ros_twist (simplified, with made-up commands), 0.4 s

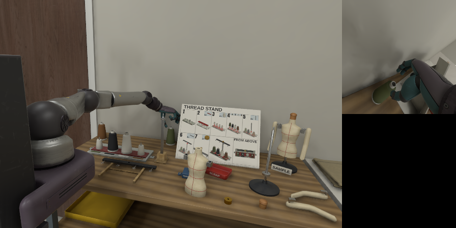R 831 -170 131, 18 -24 -95, 58 -76 30, 57, tips 15 11 124, 24 83 126, 6 83 125, -10 40 66, -21 39 59. Base. Camera -409 -461 507, 94 23 -24, 24 -97 5

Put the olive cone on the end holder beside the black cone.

twist: {linear: {x: 0.002, y: 0.000, z: -0.092}, angular: {x: 0.00, y: 0.00, z: 0.00}}
gripper: {position: 0.044}
thumb: {thumb_x: 0.000, thumb_y: 0.011, thumb_z: 0.000}
index: {index_x: 0.000, index_y: -0.011, index_z: 0.000}
middle: {middle_x: 0.000, middle_y: -0.015, middle_z: 0.000}
ring: {ring_x: 0.000, ring_y: 0.000, ring_z: 0.000}
little: {little_x: 0.000, little_y: 0.000, little_z: 0.000}
cmd_vel: {linear: {x: 0.000, y: 0.000}, angular: {z: 0.000}}
